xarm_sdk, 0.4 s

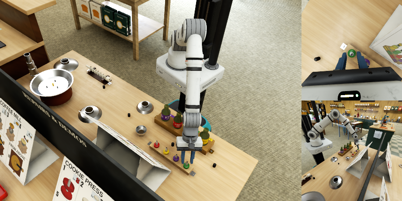R 491 489 68, 21 24 -95, 76 -65 0, 30. Camera 1032 822 1086, -47 -52 -72, -76 66 2
arm.set_servo_cartesian([491.4, 488.8, 67.7, 179.8, -18.9, 49.3])
arm.set_gripper_position(231)

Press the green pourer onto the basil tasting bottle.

arm.set_servo_cartesian([491.2, 489.0, 52.2, 179.7, -19.1, 49.4])
